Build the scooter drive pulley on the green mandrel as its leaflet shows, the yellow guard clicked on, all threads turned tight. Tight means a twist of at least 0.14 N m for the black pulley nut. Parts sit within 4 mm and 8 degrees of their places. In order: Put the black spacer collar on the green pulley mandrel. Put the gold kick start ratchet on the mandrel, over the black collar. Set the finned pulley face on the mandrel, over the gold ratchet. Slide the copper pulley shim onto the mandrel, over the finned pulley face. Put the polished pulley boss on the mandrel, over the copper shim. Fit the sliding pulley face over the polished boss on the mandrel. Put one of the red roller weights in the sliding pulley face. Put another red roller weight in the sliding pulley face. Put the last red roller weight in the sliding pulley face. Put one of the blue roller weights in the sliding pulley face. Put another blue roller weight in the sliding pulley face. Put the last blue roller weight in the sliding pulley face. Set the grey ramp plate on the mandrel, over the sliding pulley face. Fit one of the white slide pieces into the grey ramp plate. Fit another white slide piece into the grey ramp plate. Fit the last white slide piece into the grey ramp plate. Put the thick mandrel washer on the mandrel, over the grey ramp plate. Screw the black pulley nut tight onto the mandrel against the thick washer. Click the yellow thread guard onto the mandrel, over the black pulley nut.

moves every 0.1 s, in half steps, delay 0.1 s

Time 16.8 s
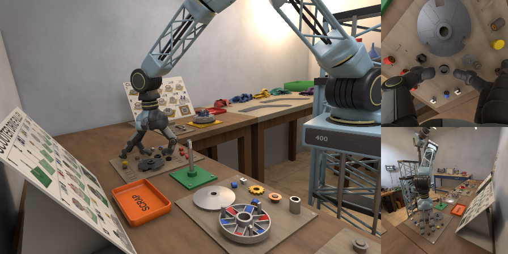C514 R456578447500600500401500515037t500468658i530625657m500529660r470625657e541444406

R500510500
R500508500
hold
R502504500
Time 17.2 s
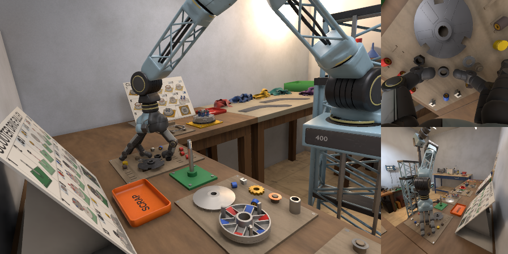C514 R456580447500600500401500515037t500468658i530625657m500529660r470625657e541445406

Rm500501501
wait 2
R500502500t500503501m500497501
R502498502t500505501m500496501
R502496502t500505500m500495500
R502494500t500504500m500495500
R500494500t500503500m500495500e501500494
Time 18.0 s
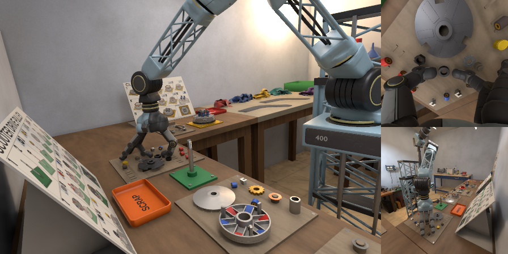C514 R456579447500600500401500515029t500473658i530625657m500525660r470625657e541444406

R500494500m500495500e499502494
Rt500503500m500495500
Rt500504499m500495500
Rt500504499m500495500
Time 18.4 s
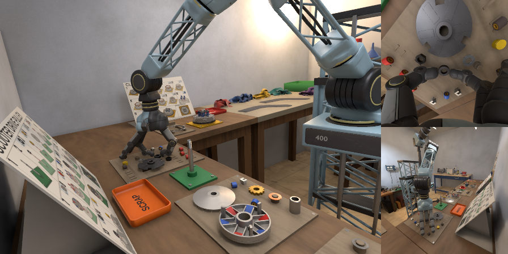C514 R456579447500600500401500515020t500475658i530625657m500519660r470625657e541444405

Rt500504499m500495500
Rt500501499i500499501m500497498r500499501
Rt500504497i500494505m500492495r500494505
Rt500508495i500493506m500487492r500493506
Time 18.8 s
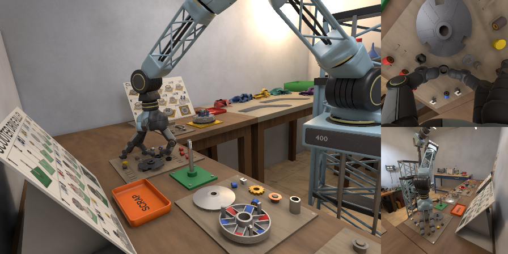C514 R456579447500600500401500515018t500476658i530623658m500517660r470623658e542444405

R500496500i500492506m500486492r500492506
R502478496t500510495i500492506m500485492r500492506
R507454491500502500500i500492506r500492506
R521428473500506500500i500492505r500492505
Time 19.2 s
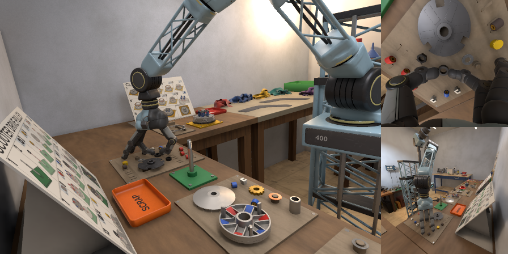C514 R457574446500600500401500515017t500476658i530613666m500517660r470613666e544442405

R535410456500510500500i500492505r500492505
R549406436500514500500i500492505r500492505
R558410425500518500500i500492505r500492505
R563420418500520498500i500492505r500492505e595450467
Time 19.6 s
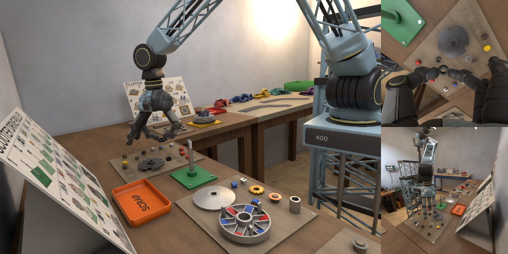C514 R466555434499600500403499525017t500476659i530604672m500517660r470604672e561430400

R567428416500520498500
R567442414500520498500
R567454416500520498500
R565478416500520498500
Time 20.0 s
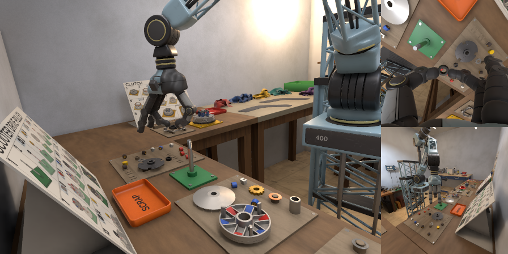C514 R480542417499600500408499539017t500476659i530598675m500517660r470598675e581420397

R561508421500518498500
R544530445500512498500
R519538474500506498500
R504530496
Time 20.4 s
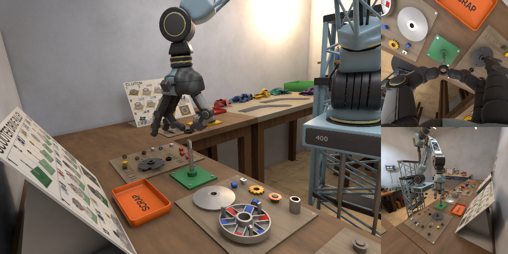C514 R489547405500600500412500548017t500476659i530598675m500517660r470598675e588419394

R500514500
hold
R500500500
hold
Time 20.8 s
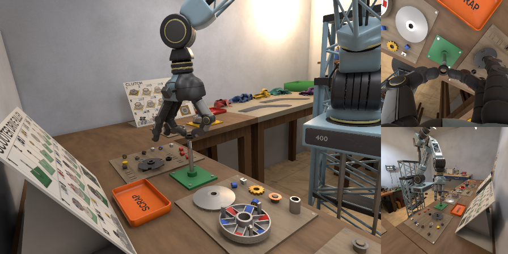C514 R489549405500600500412500547017t500476659i530598675m500517660r470598675e587419393

hold
R498500500
R498506500
R500516500
R500528500e486512483
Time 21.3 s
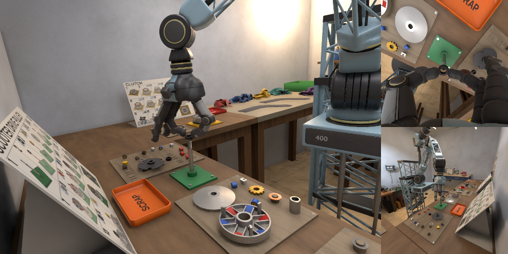C514 R489550405500600500412500548017t500476659i530598675m500517660r470598675e586420393

R500538500
R500544498
R500546500
R500546500
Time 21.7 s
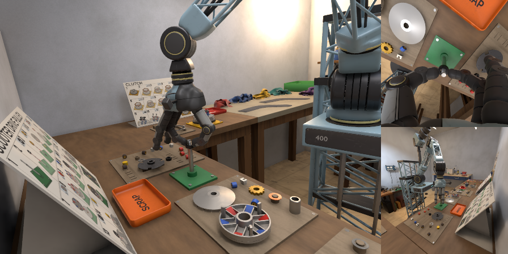C514 R489557405500600500412500547017t500476659i530598675m500517660r470598675e583422390

R502548500
R502546500
R502546500
R500544500
